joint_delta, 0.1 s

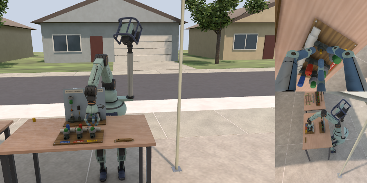R joints 12 30 90 3 50 -13, 512 -109 90, 0 0 -100, 100 -1 0, 36, tips 0 -26 146, 23 13 146, -22 13 146. Torso joints 160. Base. Camera 2027 84 685, -97 9 -23, 10 100 -1

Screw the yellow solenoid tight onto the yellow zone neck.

R512477493502531483501t500500500i501500500m499500500 B500500500
